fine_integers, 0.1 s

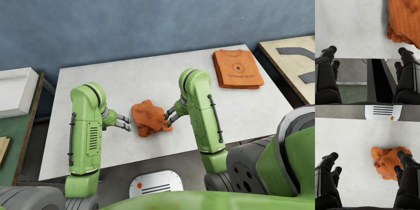R 349 -171 211, 0 0 -100, -7 100 0, 126, tips 18 -71 147, 18 71 147, -18 71 147, -18 -71 147. L 360 146 199, 0 0 -100, 0 -100 0, 126, tips 18 74 147, 18 -74 147, -18 -74 147, -18 74 147. Base. Head -10 60. Camera 97 -11 809, 49 -9 -87, -18 -98 0
34878,-17139,21100,1075,-31363,31,12551,1842,-7063,14688,1842,7088,14705,-1842,7087,14705,-1842,-7089,14705,36024,14559,19924,31404,11,-10,12610,1842,7401,14657,1842,-7408,14653,-1842,-7408,14653,-1842,7409,14653,0,0,0,-1801,10480

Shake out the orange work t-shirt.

36808,-13708,19656,2714,-31256,34,10457,1842,-5963,14688,1842,5987,14705,-1842,5987,14705,-1842,-5989,14705,36016,14518,19934,31405,8,-17,12610,1842,7401,14657,1842,-7408,14653,-1842,-7408,14653,-1842,7409,14653,0,0,0,-1802,10480
